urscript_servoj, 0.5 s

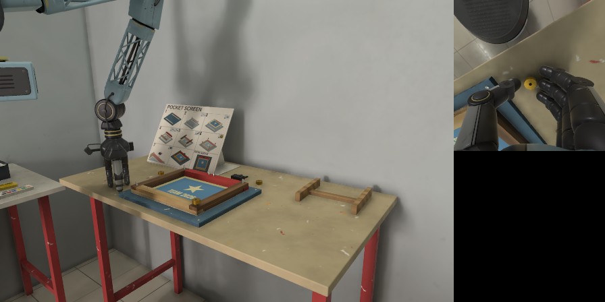R joints -10 67 26 129 59 -28 -116, 393 259 24, 1 2 -100, 16 99 2, 35, tips 0 -29 176, 30 27 178, 0 29 178, -30 27 178. Torso joints 780. Camera 168 -948 433, 48 84 -25, 86 -50 -2
servoj([-0.1824, 1.1720, 0.4617, 2.2546, 1.0384, -0.4819, -2.0226])
rq_move(197)
set_thumb([0.000, -0.029, 0.176])
set_index([0.030, 0.027, 0.178])
set_middle([0.000, 0.029, 0.178])
set_ring([-0.030, 0.027, 0.178])
set_torso([0.780])

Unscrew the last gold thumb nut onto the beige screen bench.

servoj([-0.1685, 1.1077, 0.4712, 2.2961, 1.0658, -0.4625, -2.0046])
rq_move(199)
set_index([0.030, 0.026, 0.178])
set_middle([0.000, 0.028, 0.178])
